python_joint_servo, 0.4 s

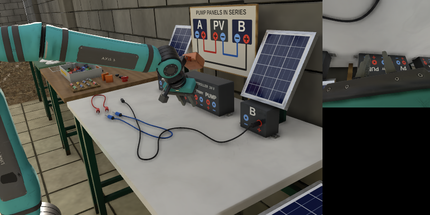R joints 7 -8 116 27 46 -51, 664 5 84, 49 28 -82, -50 87 -1, 31. Camera 116 -856 459, 42 84 -35, 87 -48 -10
arm.servo_j([0.114, -0.145, 2.027, 0.474, 0.808, -0.890])
arm.gripper.move(0.031)

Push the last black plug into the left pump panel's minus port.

arm.servo_j([-0.068, -0.168, 2.064, 0.533, 0.831, -0.997])
